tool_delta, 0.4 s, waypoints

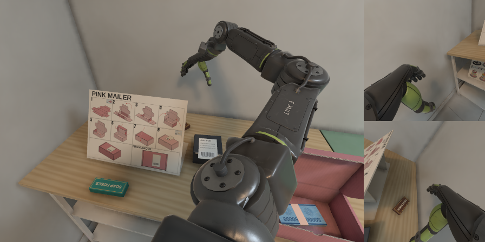R 59 301 690, 1 100 5, -75 -2 66, 96, tips 15 -24 116, 21 118 116, 4 119 117, -13 121 113, -28 116 93. L -475 447 -61, -2 92 40, 79 26 -56, 73, tips 15 -3 124, 21 -91 125, 4 -91 125, -13 -91 121, -28 -92 108. Base. Head -66 37. Camera 590, 0 60 80, 100 0 0

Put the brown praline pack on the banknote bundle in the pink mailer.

R475508644500500506500t500497498i500502499m500502499r500500500l499501499 L500500500500500500499t500500500i500500500m500500500r500500500l500499500 B500500500
